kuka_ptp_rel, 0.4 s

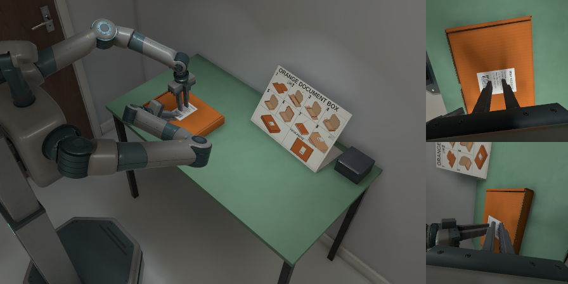R joints 69 24 -96 126 12 -100 8, 618 -49 909, 81 1 -58, -58 -1 -81, 10. L joints 97 3 -122 63 111 -66 -36, 716 2 874, 1 0 -100, 100 0 1, 27. Torso joints 709. Base. Camera -210 -1142 2223, 47 48 -74, 72 -70 1

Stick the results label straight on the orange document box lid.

R: PTP_REL {A1 2.73, A2 7.73, A3 4.77, A4 2.92, A5 12.20, A6 4.23, A7 -4.28}
L: PTP_REL {A1 -1.03, A2 -0.33, A3 -1.36, A4 0.12, A5 -0.17, A6 1.79, A7 0.34}
